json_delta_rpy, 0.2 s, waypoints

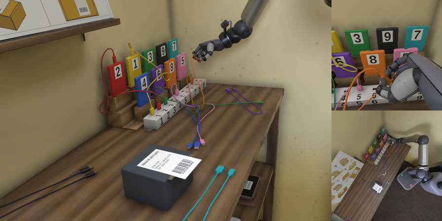R 50 -649 149, 77 -8 -64, -10 -100 1, 2, tips 15 29 90, 15 49 92, 6 38 53, -8 36 47. Base. Camera 894 117 419, -61 -70 -38, -73 68 -8

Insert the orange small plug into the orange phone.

{"arm": {"position": {"x": 5.7, "y": -2.0, "z": 10.3}, "rotation": {"roll": -0.6, "pitch": -6.3, "yaw": -11.0}, "grip": 0.00, "thumb": {"thumb_x": 1.9, "thumb_y": 13.9, "thumb_z": -7.4}, "index": {"index_x": 3.0, "index_y": -12.9, "index_z": -7.4}, "middle": {"middle_x": 0.0, "middle_y": 0.0, "middle_z": -0.1}, "ring": {"ring_x": 0.0, "ring_y": 0.0, "ring_z": -0.1}}, "base": {"forward": 0.1, "left": -0.1, "turn_left": 0.0}}
